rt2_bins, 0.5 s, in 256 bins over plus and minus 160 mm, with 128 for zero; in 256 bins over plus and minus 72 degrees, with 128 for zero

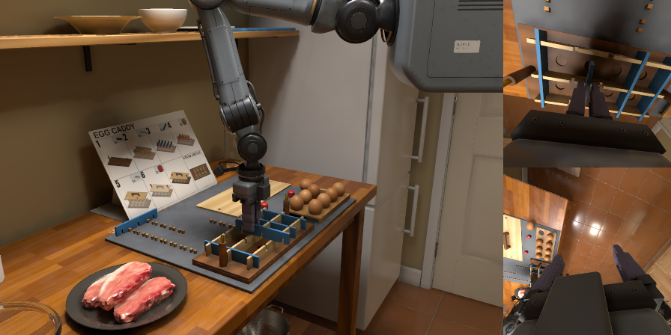R 390 -29 443, 0 0 -100, 0 -100 0, 94. L -28 484 82, 0 0 -100, 87 -50 0, 14. Base. Camera -1050 417 559, 95 6 -30, 6 -100 -1

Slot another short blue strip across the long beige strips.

0 128 128 128 128 128 128 0 129 128 132 128 128 128 255 128 128 128
